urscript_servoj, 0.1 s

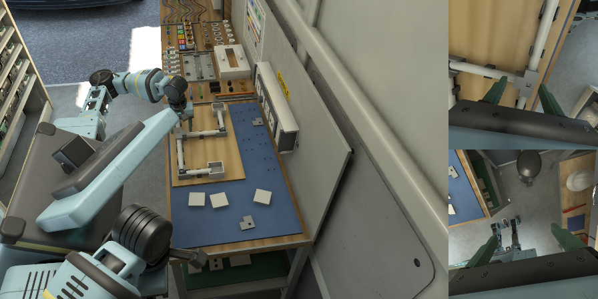R joints 28 130 48 114 -37 102 -130, 330 -278 340, 0 0 -100, 0 -100 0, 110. L joints 121 91 -77 120 95 -99 -59, 383 464 81, 0 0 -100, -100 -3 0, 65. Torso joints 301. Base. Camera 417 -559 1009, 10 69 -72, 99 -13 1
servoj([0.4832, 2.2669, 0.8465, 1.9850, -0.6410, 1.7734, -2.2721]) # right
rq_move(0) # right
servoj([2.1152, 1.5940, -1.3514, 2.0990, 1.6547, -1.7193, -1.0298]) # left
rq_move(104) # left
set_torso([0.301])
set_base([0.000, 0.000, 0.0000])

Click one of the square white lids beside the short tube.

servoj([2.1076, 1.4670, -1.3340, 2.0749, 1.6504, -1.7345, -0.8209]) # left
rq_move(94) # left
set_base([0.000, 0.000, -0.0001])
